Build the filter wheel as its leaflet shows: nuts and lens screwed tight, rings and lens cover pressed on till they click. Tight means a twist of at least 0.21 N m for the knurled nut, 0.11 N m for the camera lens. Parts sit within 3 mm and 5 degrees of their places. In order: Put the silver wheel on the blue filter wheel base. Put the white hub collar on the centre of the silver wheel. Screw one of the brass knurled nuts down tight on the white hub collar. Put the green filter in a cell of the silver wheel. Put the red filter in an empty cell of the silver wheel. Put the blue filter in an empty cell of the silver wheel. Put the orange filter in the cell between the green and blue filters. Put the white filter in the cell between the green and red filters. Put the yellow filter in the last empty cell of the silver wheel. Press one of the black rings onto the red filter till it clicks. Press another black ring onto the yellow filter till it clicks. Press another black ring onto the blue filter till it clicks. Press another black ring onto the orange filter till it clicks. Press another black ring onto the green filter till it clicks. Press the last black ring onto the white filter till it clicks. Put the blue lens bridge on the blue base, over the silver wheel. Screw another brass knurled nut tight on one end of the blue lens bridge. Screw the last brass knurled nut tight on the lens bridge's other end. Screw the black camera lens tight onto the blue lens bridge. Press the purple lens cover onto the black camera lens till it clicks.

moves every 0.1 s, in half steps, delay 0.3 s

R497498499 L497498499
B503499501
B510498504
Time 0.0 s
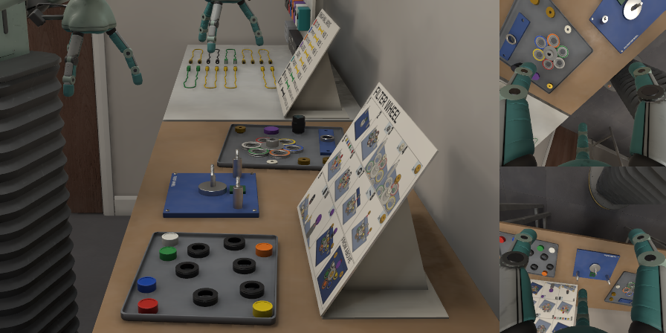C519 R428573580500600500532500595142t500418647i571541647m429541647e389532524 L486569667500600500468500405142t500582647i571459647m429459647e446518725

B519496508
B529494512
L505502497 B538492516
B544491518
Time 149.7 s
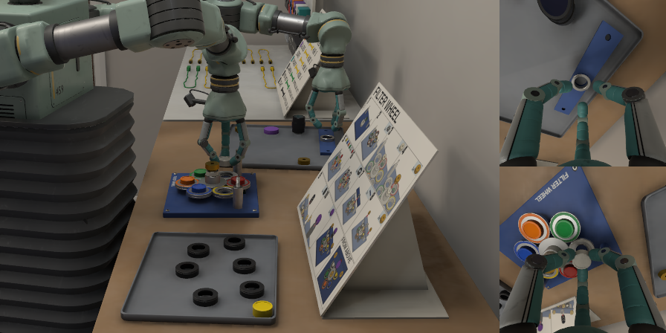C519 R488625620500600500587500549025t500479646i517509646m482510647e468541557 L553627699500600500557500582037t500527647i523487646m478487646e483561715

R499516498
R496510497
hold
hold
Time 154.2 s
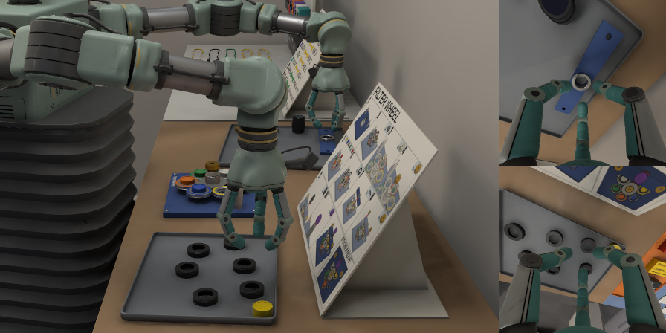C519 R505621500500600500471500404037t500474646i523513646m477513647e435547499 L553627699500600500557500582037t500527647i523487646m478487646e483561715

R505520455499528498500
hold
hold
hold
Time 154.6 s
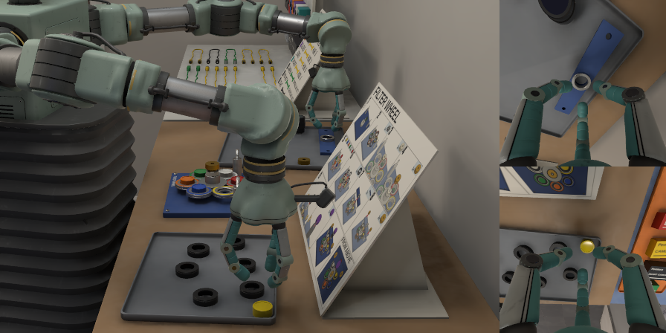C519 R506625488500600500451500413037t500474646i523513646m477513647e437552499 L553627699500600500557500582037t500527647i523487646m478487646e483561715

R496496502498500501500
hold
hold
R496500502500480500500
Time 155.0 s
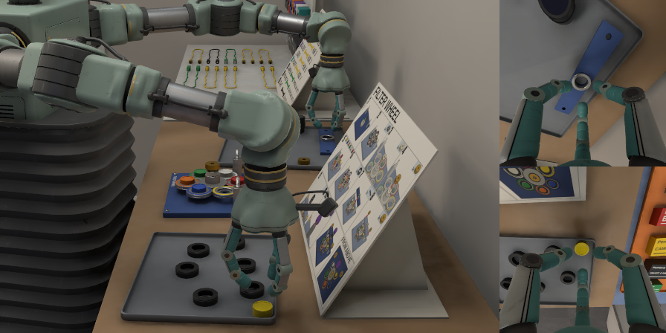C519 R506626487500600500449500414037t500474646i523513646m477513647e437553499 L553627699500600500557500582037t500527647i523487646m478487646e483561715

R495504503500456500500
R494512505500420500500
R492518506500396500500
R494522505500402500500
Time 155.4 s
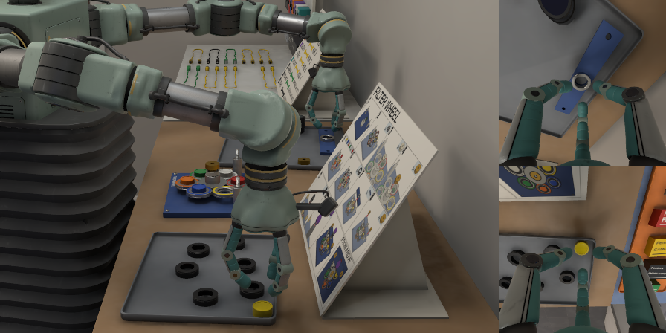C519 R506626487500600500457500410037t500474646i523513646m477513647e437553500 L553627699500600500557500582037t500527647i523487646m478487646e483561715

R493526504500426500500
R495524503500460500500
R496524502
R498518501
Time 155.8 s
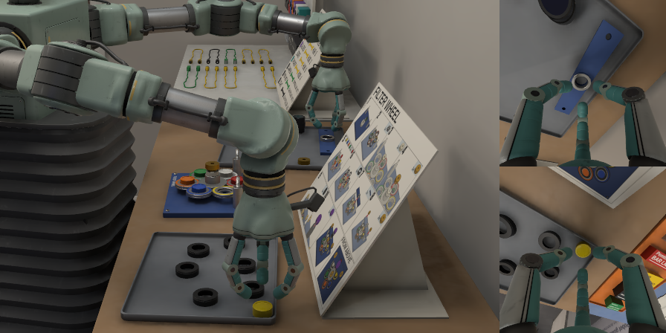C519 R506630488500600500508500400037t500474646i523513646m477513647e437555499 L553627699500600500557500582037t500527647i523487646m478487646e483561715

R498514501
R496510502
R496506502
hold
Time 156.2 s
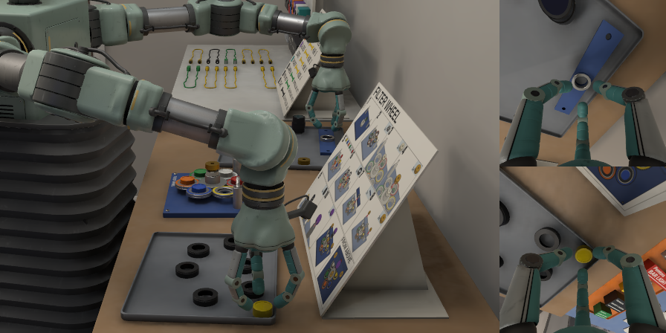C519 R506634488500600500516500401037t500474646i523513646m477513647e437557499 L553627699500600500557500582037t500527647i523487646m478487646e483561715

R496500502
R490498503
R483498506
R477496507
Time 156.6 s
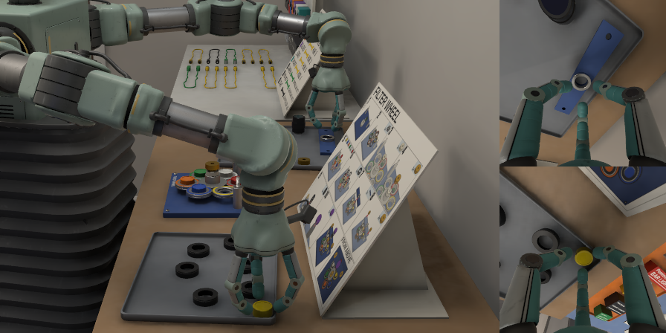C519 R506635488500600500516500401037t500474646i523513646m477513647e438557499 L553627699500600500557500582037t500527647i523487646m478487646e483561715

R475496508i499500500
R475496508
R475498508i498500500
R476498510e493492495
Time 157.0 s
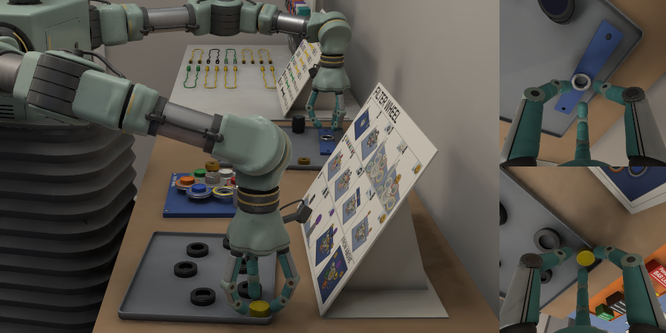C519 R503635489500600499516499401038t500474646i524514647m477513647e435557497 L553627699500600500557500582037t500527647i523487646m478487646e483561715

R476498510
R476498510i498499499
R475498508i498498499
R475498508
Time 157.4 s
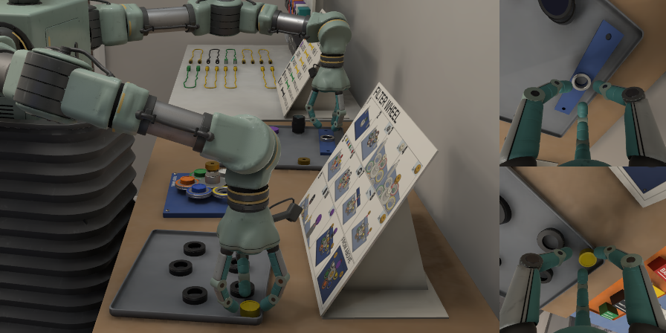C519 R499635490500600499516499401038t500474646i524515647m477513647e431555495 L553627699500600500557500582037t500527647i523487646m478487646e483561715

R477496507
R485496505
R495496503
R500488500
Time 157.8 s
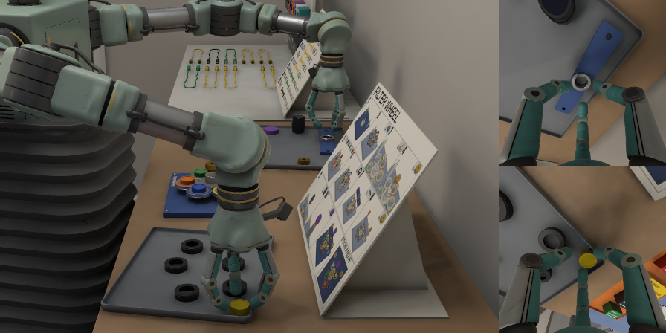C519 R496635491500600500515499401037t500474646i523514646m477513647e428554493 L553627699500600500557500582037t500527647i523487646m478487646e483561715

R500480500
R502468499i499500500
R503464496i501500500
R503472496
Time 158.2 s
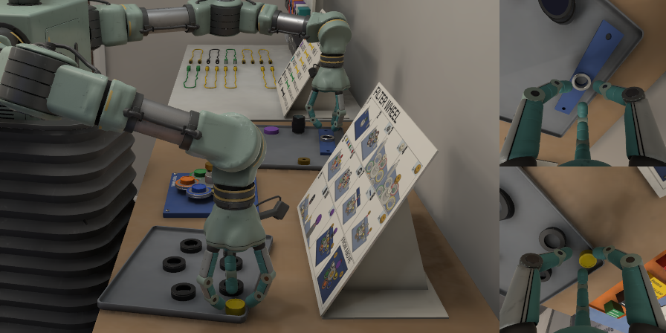C519 R496634492500600500516500401036t500474646i522513646m477513647e428553493 L553627699500600500557500582037t500527647i523487646m478487646e483561715

R502484499
hold
hold
hold
